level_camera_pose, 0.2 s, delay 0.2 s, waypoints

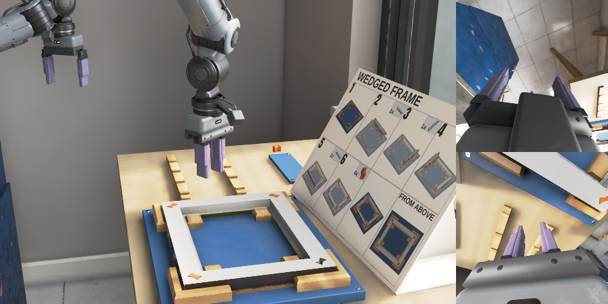R -41 465 1191, 0 100 2, -66 2 -75, 33. L -440 377 1630, 0 100 0, 94 0 -34, 94. Base. Camera 1317, 0 34 94, 100 1 0
R490616548500600502434502425033 L390594658500600500594500466094 B500500500

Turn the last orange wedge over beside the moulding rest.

R502616573500600501429501430033
